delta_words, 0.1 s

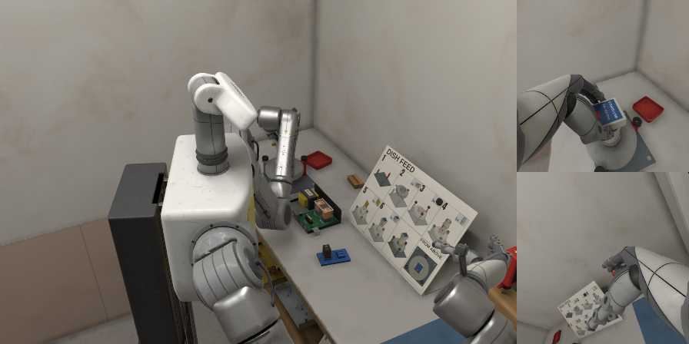R 410 730 804, -10 24 97, 99 12 7, 104, tips 9 -10 133, 25 112 135, 7 113 135, -11 113 131. L 58 975 1678, 40 90 17, 39 1 -92, 50, tips 13 -18 134, 25 -84 135, 6 -84 135, -11 -47 60. Base. Camera 1165, -2 55 83, 100 4 0

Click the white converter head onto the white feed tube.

R right 0 tipaway 0 L down 4 close 15t501459487i498522495m499522493r500500500 B500500500
